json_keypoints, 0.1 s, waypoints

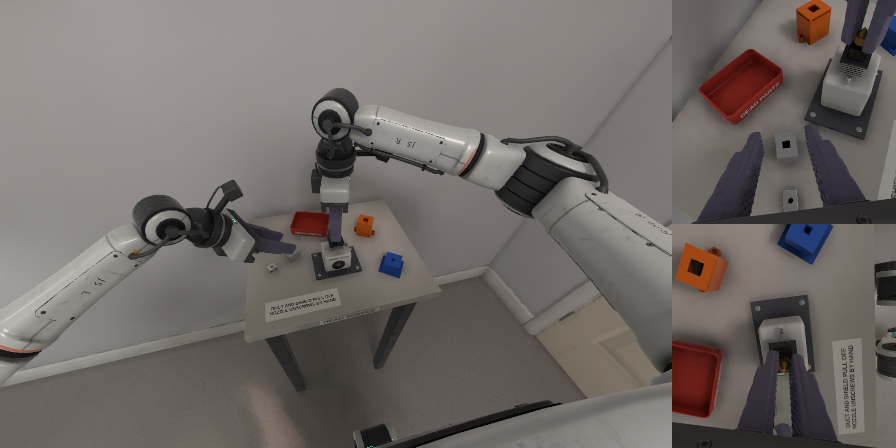R 499 -96 896, 0 0 -100, -97 25 0, 13. L 534 28 854, 35 -58 -73, -86 -51 0, 44. Base. Camera 150 -18 1271, 70 -16 -70, -22 -98 0
{"right": {"points": [498.9, -96.1, 1015.6, 514.8, -100.0, 895.6, 483.2, -91.7, 895.6]}, "left": {"points": [492.1, 98.3, 941.9, 506.4, 11.8, 853.9, 561.3, 44.7, 853.9]}, "base": [0.0, 0.0, 0.000]}

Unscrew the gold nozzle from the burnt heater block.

{"right": {"points": [499.0, -96.4, 1014.9, 513.1, -95.5, 894.9, 484.8, -96.8, 894.9]}, "left": {"points": [492.3, 98.0, 942.2, 506.4, 11.9, 853.8, 561.4, 44.6, 853.9]}, "base": [-0.5, 0.0, 0.000]}
